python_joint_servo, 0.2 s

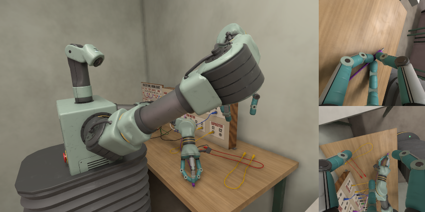R joints 137 51 -111 95 164 -132 -49, 448 -338 1150, 5 -5 -100, -74 67 -6, 96, tips 0 -56 147, 48 28 146, -48 28 146. L joints 81 2 -98 85 -86 62 -67, 380 -195 829, -35 -53 -78, -42 -65 63, 7, tips 0 18 147, 8 0 141, -8 0 142. Torso joints 301. Base. Camera -65 -705 1330, 49 84 -24, 85 -52 -6
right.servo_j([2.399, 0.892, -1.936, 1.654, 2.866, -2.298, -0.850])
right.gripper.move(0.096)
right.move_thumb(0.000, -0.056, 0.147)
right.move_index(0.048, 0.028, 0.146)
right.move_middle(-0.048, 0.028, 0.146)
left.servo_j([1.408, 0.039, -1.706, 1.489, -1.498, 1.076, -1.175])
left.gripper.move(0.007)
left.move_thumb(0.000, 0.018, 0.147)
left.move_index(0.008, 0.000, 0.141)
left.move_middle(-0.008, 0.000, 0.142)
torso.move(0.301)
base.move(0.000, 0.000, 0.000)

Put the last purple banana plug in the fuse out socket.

right.move_thumb(0.000, -0.056, 0.146)
right.move_index(0.049, 0.028, 0.146)
left.servo_j([1.407, 0.037, -1.708, 1.490, -1.500, 1.075, -1.173])
left.gripper.move(0.000)
left.move_thumb(0.000, 0.017, 0.146)
left.move_index(-0.003, 0.000, 0.137)
left.move_middle(0.001, 0.000, 0.138)
